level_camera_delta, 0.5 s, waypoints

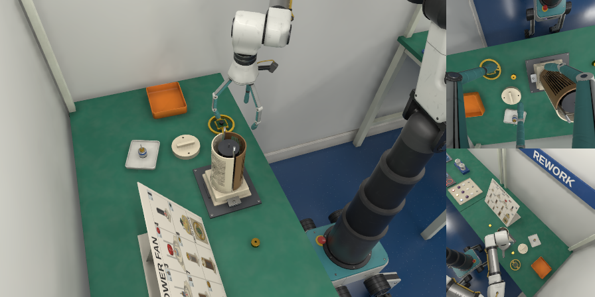R 71 779 769, -1 100 0, -36 0 -93, 114, tips 0 -63 199, 55 32 199, -55 32 200. Base. Camera 979, 2 78 63, 100 -3 0

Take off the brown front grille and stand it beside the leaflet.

R513441395500588500500t500500500i500500500m500501500 B500501500
